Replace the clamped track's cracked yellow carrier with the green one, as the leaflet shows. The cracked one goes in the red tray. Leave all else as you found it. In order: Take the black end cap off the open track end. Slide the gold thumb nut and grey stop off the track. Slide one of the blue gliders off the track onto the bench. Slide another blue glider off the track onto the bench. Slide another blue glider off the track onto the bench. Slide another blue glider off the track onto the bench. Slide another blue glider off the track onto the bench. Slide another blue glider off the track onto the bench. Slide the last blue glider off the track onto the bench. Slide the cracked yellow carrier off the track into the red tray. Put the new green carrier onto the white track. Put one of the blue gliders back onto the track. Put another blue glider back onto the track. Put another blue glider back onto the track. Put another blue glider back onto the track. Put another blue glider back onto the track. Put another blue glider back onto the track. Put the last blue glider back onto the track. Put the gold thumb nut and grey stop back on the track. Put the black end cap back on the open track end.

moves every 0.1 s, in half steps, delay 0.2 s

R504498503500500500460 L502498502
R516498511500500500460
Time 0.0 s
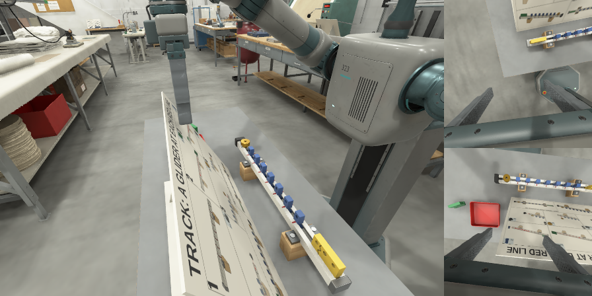C533 R475547361500600500523500403128e517494435 L575549285500600500477500597128e660486280

R536496524500500500460
R559498542500510500461
R581502561500528500500
R589512573500556500500e501442604
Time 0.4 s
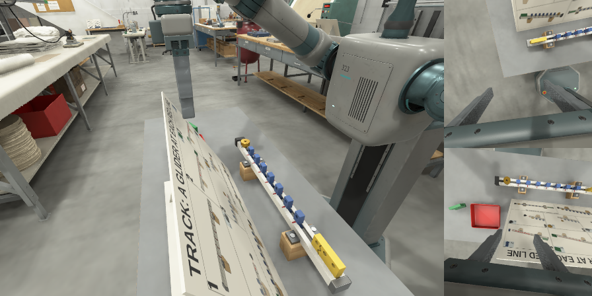C533 R478547363500600500523500403064e516493438 L575549285500600500477500597128e660486280

R588524579498586500500e513438598
R580540579498608500500e521440588
R574554580498616498500e525448577
R565570581500612498500e523456566
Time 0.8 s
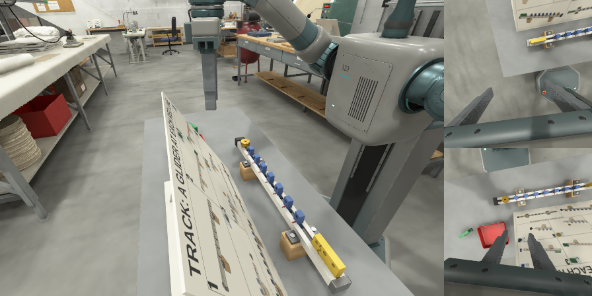C533 R494551376499600500481500402050e517480459 L575549285500600500477500597128e660486280

R558586579500604498500e522464553
R550596577500596498500e518472542
R546602575498592498500e518476530
R540594567498582498500
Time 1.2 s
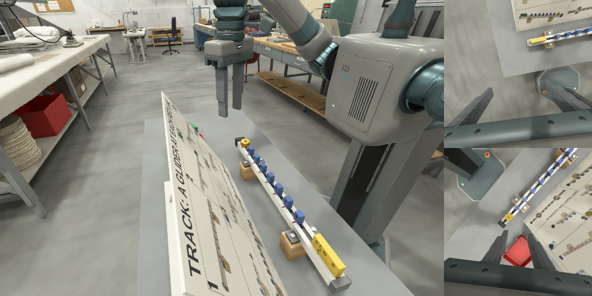C533 R503562387499600500432500427050e521474467 L575549285500600500477500597128e660486279

R534578556500568500500
R523552539500546500500
R512528523500526500500
hold
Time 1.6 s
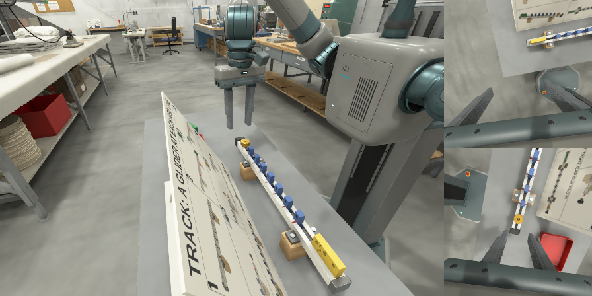C533 R509578398500600500406500465050e524470471 L575549285500600500477500597128e660486279

hold
R502498502
hold
hold
hold
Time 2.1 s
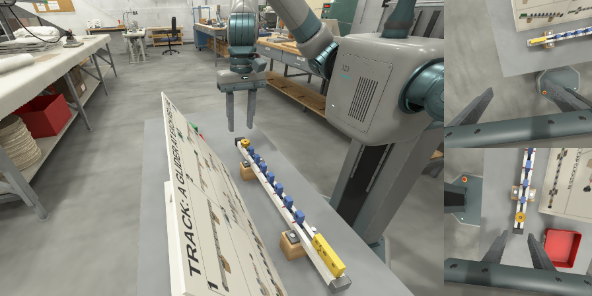C533 R510580399500600500404500472050e525469472 L575549285500600500477500597128e660486279

R504498503
hold
R504496503
hold
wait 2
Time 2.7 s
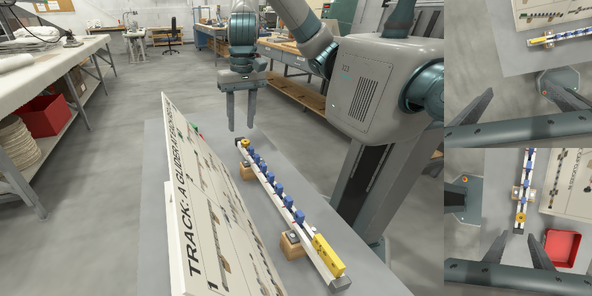C533 R510580399500600500404500472050e525469472 L575549285500600500477500597128e660486279

hold
R501500504
R500500508 B500502500
R500500512 B500504500
R497498514 B500506500
R497498516 B499507500
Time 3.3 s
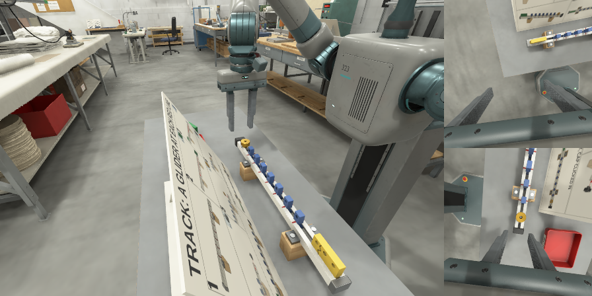C533 R510580400500600500404500472050e525469472 L575549285500600500477500597128e660486279

R496498520 B499508500
R495498525 B499509500
R494498527 B500511500
R492498531 B499512500
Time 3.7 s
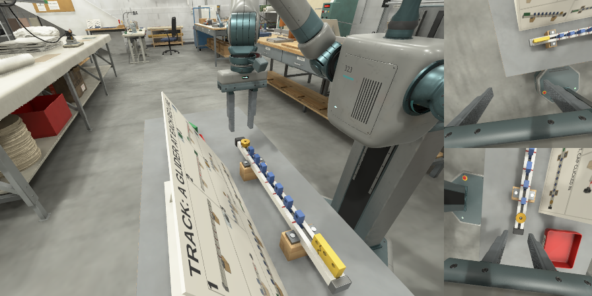C533 R510580399500600500404500472050e526469471 L576549282500600500477500597128e661486277

R492498531 B499513500
R491498535e501500525 B499514500
R492498537e501498527 B499516500
R490500539e500500529 B499516500
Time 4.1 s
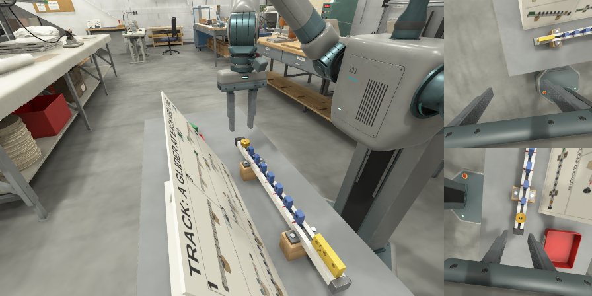C533 R510580399500600500404500472050e527470471 L578549277500600500477500597128e662486272

R490498539e500502533 B499517500
R489498543e500504533 B499517500
R489498543e499504535 B499517500
R489498543e499504535 B499517500
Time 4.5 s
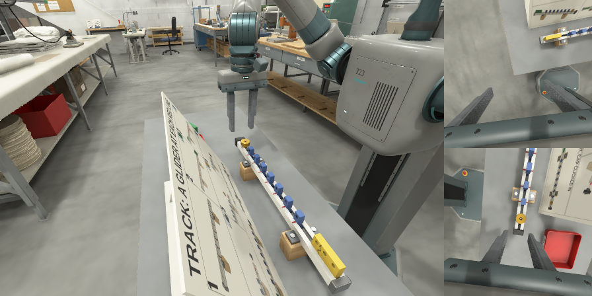C533 R510580399500600500404500472050e529469470 L580549270500600500477500597128e664486266

R489498545 B499518500
R489500545 B499518500
R489498543 B499517500
R490498541 B499517500
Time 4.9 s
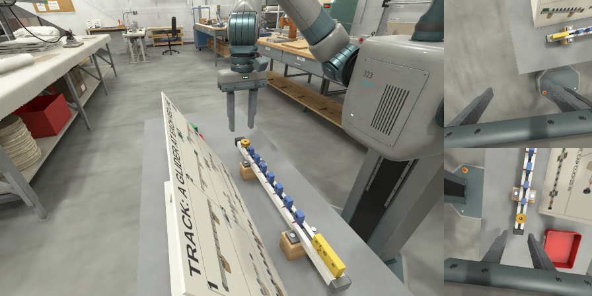C533 R510580399500600500404500472050e531470470 L582549264500600500477500597128e666486259

R490498541 B499517500
R490500539 B499516500
R491500537 B499515500
R491500537 B499514500
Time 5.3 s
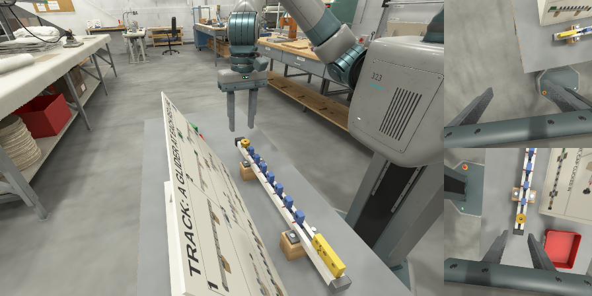C533 R510580399500600500404500472050e534471470 L584549256500600500477500597128e669486250

R491498535e505502524 B499513500
R494498531 B499512501
R494498527 B500511500
R495498524 B500509500
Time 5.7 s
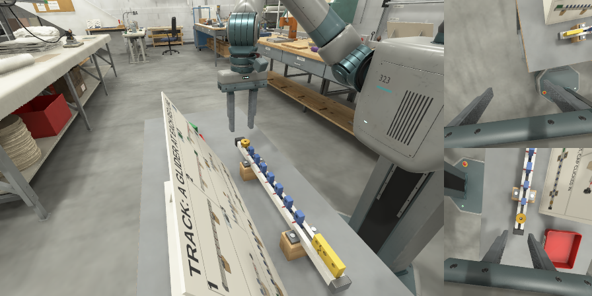C533 R510580399500600500404500472050e536472470 L586549251500600500477500597128e670486246

R494498521 B500508500
R494500519 B499507500
R497498516 B499505500
R500498510 B500503500
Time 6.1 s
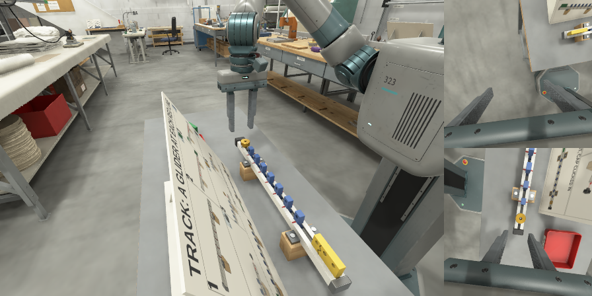C533 R510580399500600500404500472050e538472469 L587549248500600500477500597128e671486243

R500498508 B500502500
hold
hold
hold
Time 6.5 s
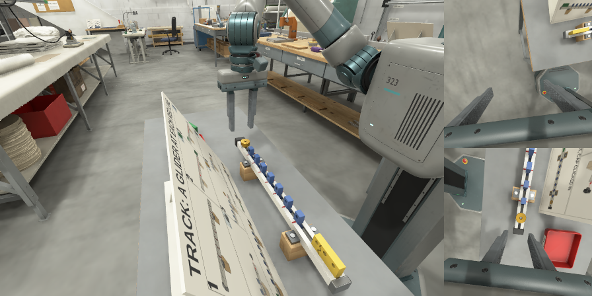C533 R510580399500600500404500472050e539472469 L587549246500600500477500597128e672486241

R502514502e483518505
R502532502e469538510
R500552502e454554513
R500560502e453562513
R500558502e454562513
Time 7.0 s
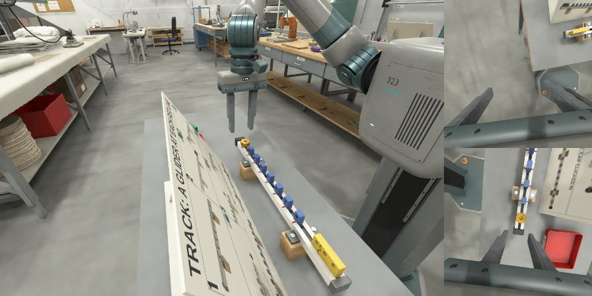C533 R510582399500600500404500472050e537475470 L587549246500600500477500597128e672486241

R502550502e460560514
R502532502e473542511
hold
hold
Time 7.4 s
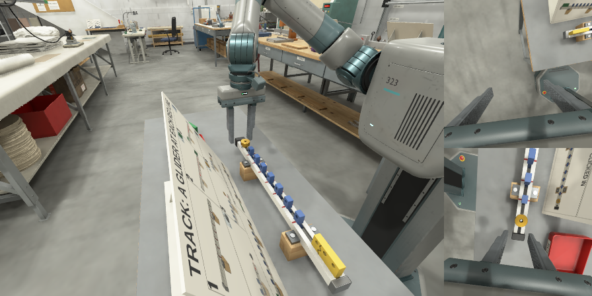C533 R510592399500600500404500472050e529485472 L587549246500600500477500597128e672486241

hold
hold
R502498502500500500460
R502498502500500500460
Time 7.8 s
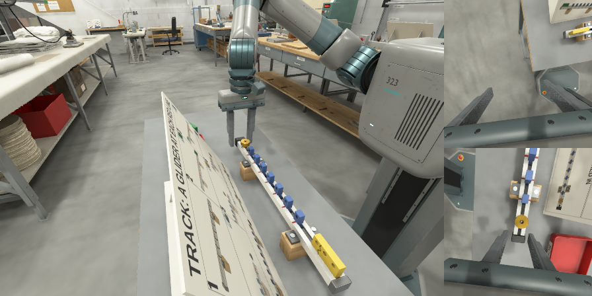C533 R510594399500600500404500472050e528487473 L587549246500600500477500597128e672486241

R502498502500500500467
hold
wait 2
R501498506e494512507
R500498512e494520519
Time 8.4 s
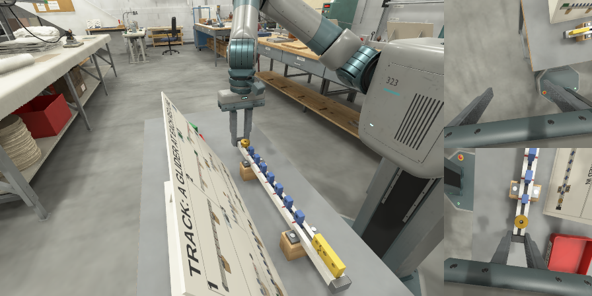C533 R510594399500600500404500472031e528487473 L587549246500600500477500597128e672486241

R496498518e493526527
R495498524e494526529
R495498524e496528532
R493500527e497530534
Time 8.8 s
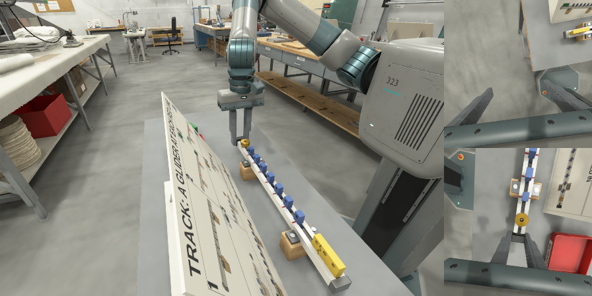C533 R509594401500600500404500472031e527490475 L587549246500600500477500597128e672486241

R486504538e496542548
R479510555e498556563
R469516573e504568580
R464522589e514564582
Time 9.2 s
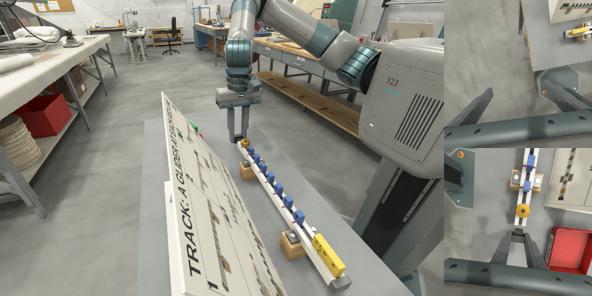C533 R508594406500600500404500472031e527495482 L587549246500600500477500597128e672486241

R458522596500500500500e522560582
R458524596e523564578
R465528581e518560563
R476534560e512548543
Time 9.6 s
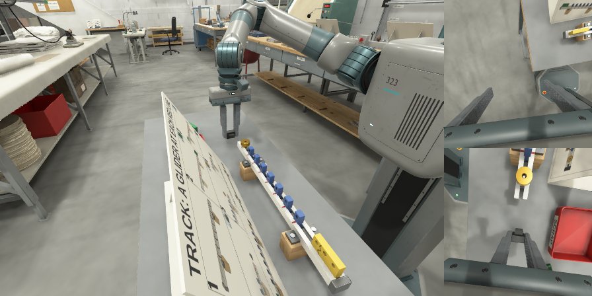C533 R501598420500600500404500472031e529505495 L587549247500600500477500597128e672486241

R487530534e504528521
R495524515500500500500e499516506
R499514504
hold
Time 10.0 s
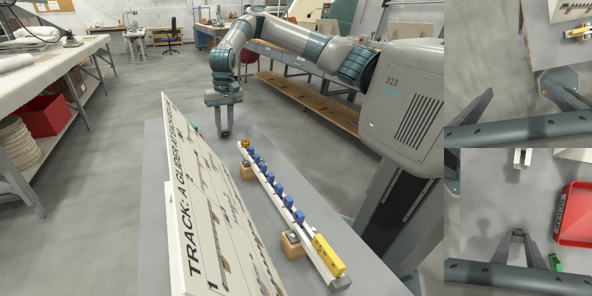C533 R497603429500600500404500472031e531514504 L587549247500600500477500597128e672486241

hold
hold
R502502502500500500519
hold
hold
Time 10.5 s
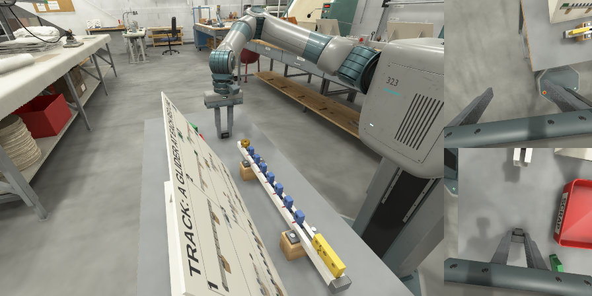C533 R497604430500600500404500472031e531515504 L587549247500600500477500597128e672486241

hold
hold
hold
R502498500
hold
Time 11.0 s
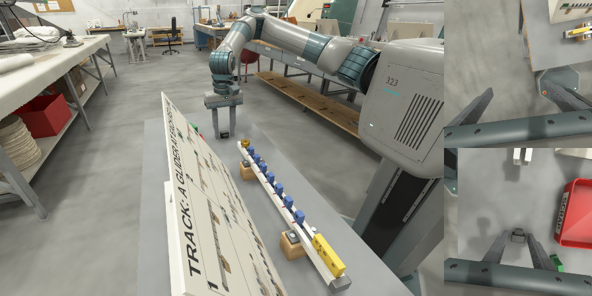C533 R497604430500600500404500472050e531515505 L587549247500600500477500597128e672486241

hold
R502474500500500500492
R502450498500506500500
R504428491500542500500
R510424482500582500500e507450483
R518434463500614500500e501440465
R524446444500626500500e494436450
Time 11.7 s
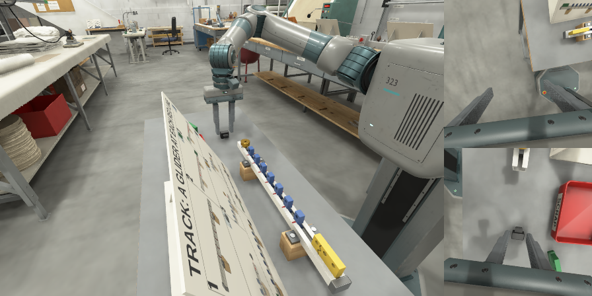C533 R497598429500600500403500477042e532512505 L587549247500600500477500597128e672486241

R528462430500630500500e486438436
R532470423500630500500e486438428
R534474423500630500500e489436424
R534476421500630500500e492436421
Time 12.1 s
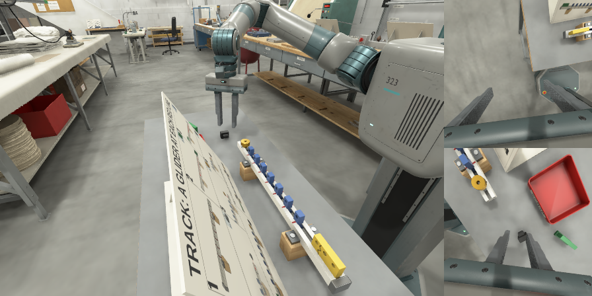C533 R500588421500600500410500544042e532502498 L587549247500600500477500597128e672486241

R532476421500630500500e497432416
R532476421500630500500e501432413
R532476423500628500500e508430408
R534478423500628500500e510436410
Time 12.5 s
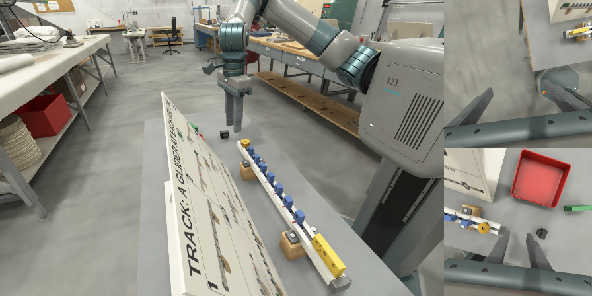C533 R505584408500600500465500594042e531491485 L587549246500600500477500597128e672486241

R531494429500622500500e493472425
R529512437498612500500e477502440
R519534459498588500500e471520460
R510544480498564502500e472526476
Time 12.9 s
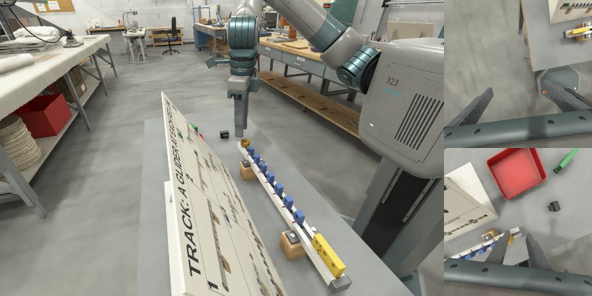C533 R511581394500600501538499593042e532480469 L587549246500600500477500597128e672486241

R505534495500536502500e480522490
R504518501e486516497
Re494508499
hold
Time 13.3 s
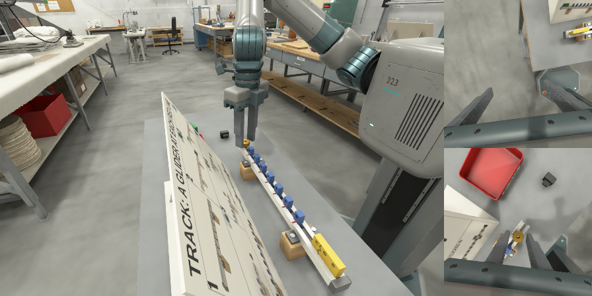C533 R513588389500600501573500568042e527484464 L587549246500600500477500597128e672486241

hold
hold
R502500502498500500460
R502500502498500500460
R502498502500500500460
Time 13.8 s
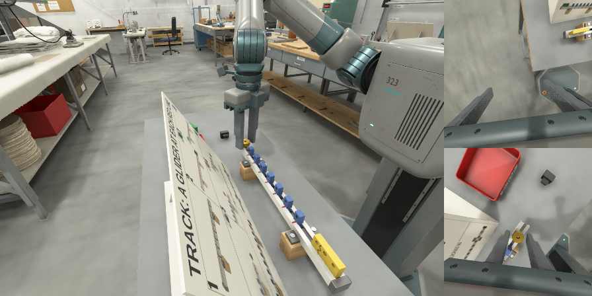C533 R513588388499600501574500567042e527484464 L587549246500600500477500597128e672486241

hold
hold
hold
R502498502500472500500
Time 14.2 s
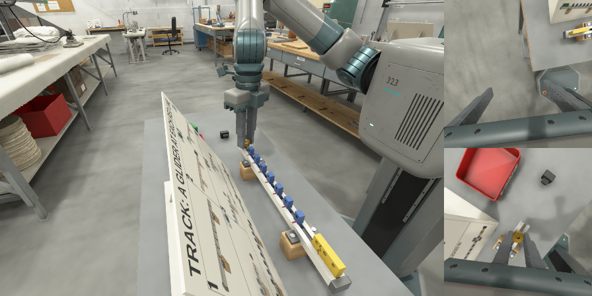C533 R513588388500600500574500567027e527484464 L587549246500600500477500597128e672486241

R502498502500442500500
R502498502498408498500e483532515
R502498502498390498500
R502498502500380500500
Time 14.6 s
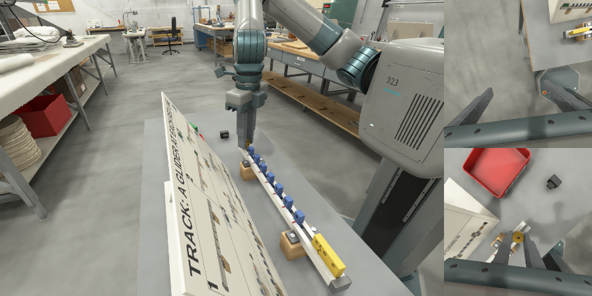C533 R513588389500600500560500580027e526486465 L587549246500600500477500597128e672486241

R500498502500376500500
R500498502500374500500
R500498502500374500500e481540513
R500498500500374500500
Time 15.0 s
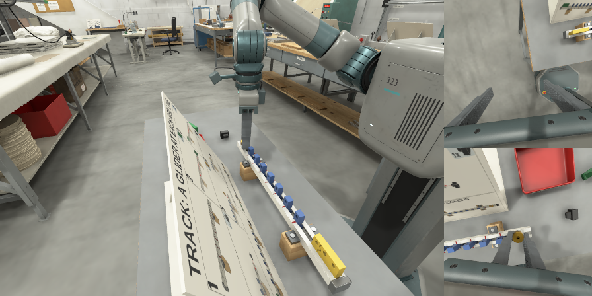C533 R513588389500600500487500599027e522494469 L587549246500600500477500597128e672486241

R502498500500376500500e486532507
R502498500500376500500
R502498500498376500500
R502498500498374500500e486534507
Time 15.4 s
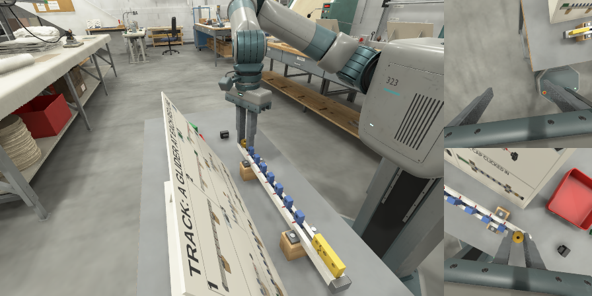C533 R513588389500600501424499565027e520500471 L587549246500600500477500597128e672486241

R502498502500376500500
R502500502500386500500
R502500502500404500500
R498500508500436498500e494518507
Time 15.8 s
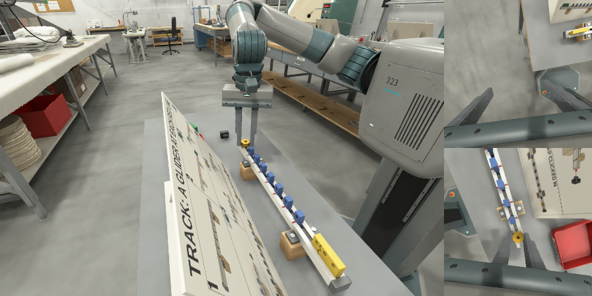C533 R513588389500600500400500507027e518504472 L587549246500600500477500597128e672486241

R497498514e500508510
Re504502511
R500500510
hold
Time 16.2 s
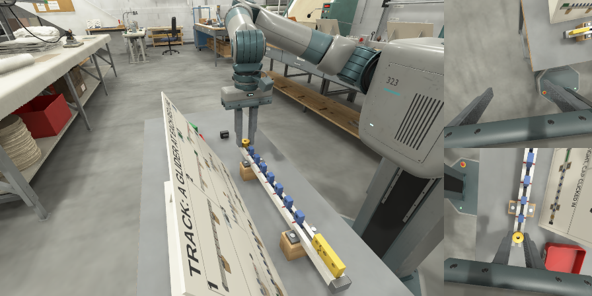C533 R513588390501600500404501472027e517507473 L587549246500600500477500597128e672486241

hold
hold
R495498524
R489498545
R483498566
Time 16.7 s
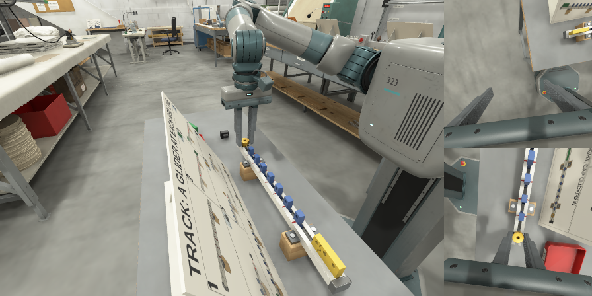C533 R512588390500600500404500471027e517507474 L587549246500600500477500597128e672486241

R483500574
R495508585e529518577
R513518597e539522591
R525524607e547526599
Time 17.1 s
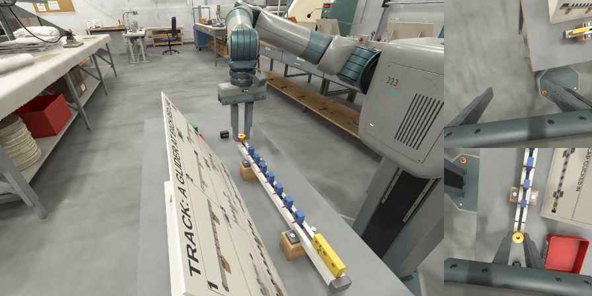C533 R510588399500600500404500472027e520510482 L587549247500600500477500597128e672486241

R531530608e551536602
R528540593500500500500e546538587
R521548569
R512544541
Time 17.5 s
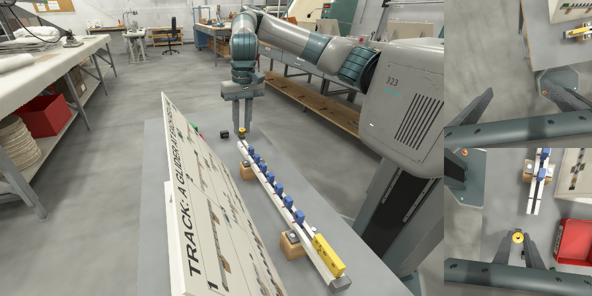C533 R513592415500600500404500471027e527514499 L587549246500600500477500597128e672486241

R506534520
hold
hold
hold
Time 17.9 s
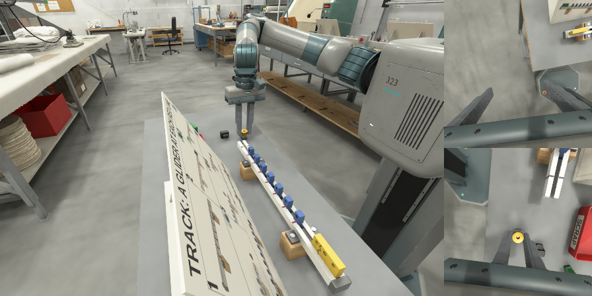C533 R515600425500600500404500471027e531520507 L587549247500600500477500597128e672486241

R502502500500500500515
hold
hold
hold
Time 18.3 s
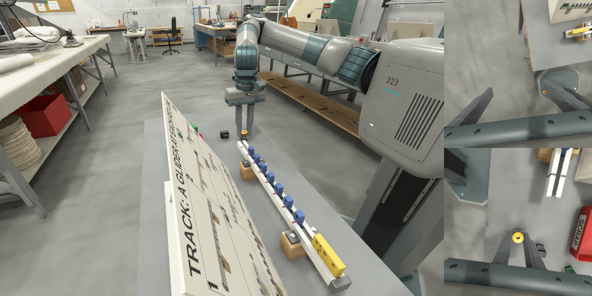C533 R515600425500600500404500471038e531520507 L587549247500600500477500597128e672486241

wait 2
R502476498
R502454492
R498442461
R496444428e465454432
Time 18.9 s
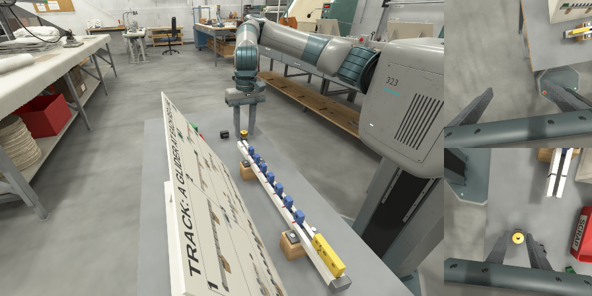C533 R515600424500600500404500471042e531520507 L587549247500600500477500597128e672486241

R492458396e449450400
R494468380e444454385
R493478374e445464377
R497482373e450472376
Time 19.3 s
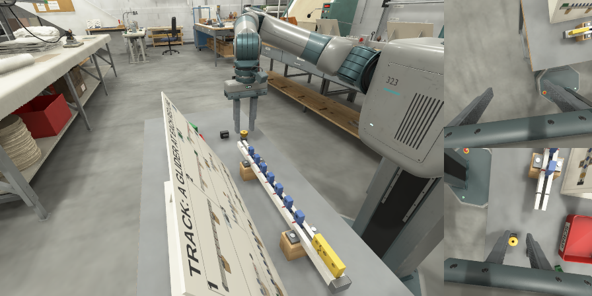C533 R514590412500600500404500471042e525511493 L587549247500600500477500597128e672486241

R503488374e456478375
R512494380e465480381
R518500400
R519502424
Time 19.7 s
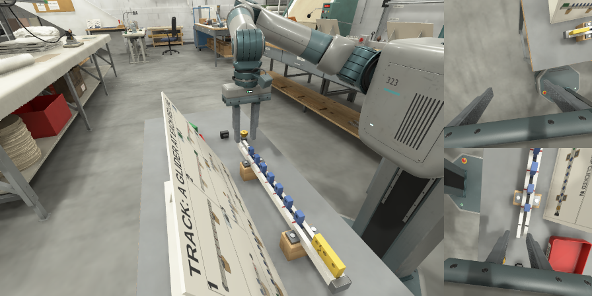C533 R513588393500600501404500471042e518507477 L587549246500600500477500597128e672486241

R515502456
R508500481
hold
hold
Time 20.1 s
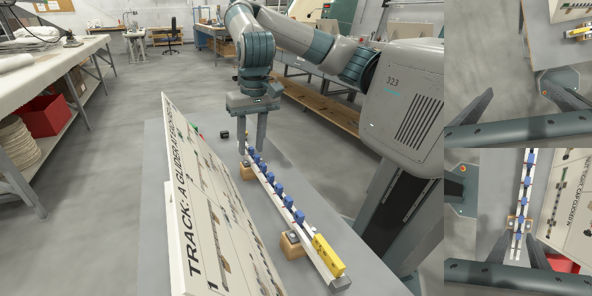C533 R516588378500600501404500471042e515505462 L587549246500600500477500597128e672486241

hold
hold
R502498502500500500460
R502498502500500500460
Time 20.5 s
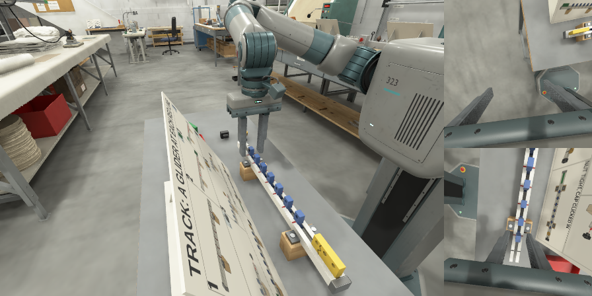C533 R516588378500600500404500471042e514505461 L587549246500600500477500597128e672486241

R502498502500500500470
hold
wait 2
R493498525
R485498552
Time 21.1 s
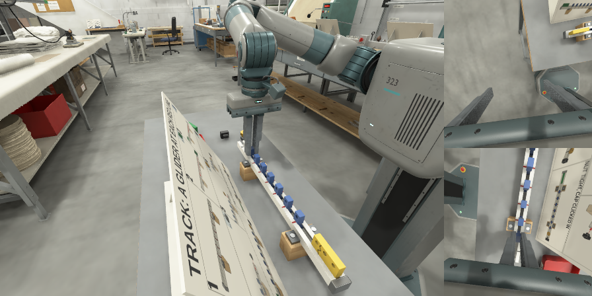C533 R516588378500600500404500471011e514505461 L587549246500600500477500597128e672486241

R476498587
R470498606
R470498608e530514602
R474500597500500500500
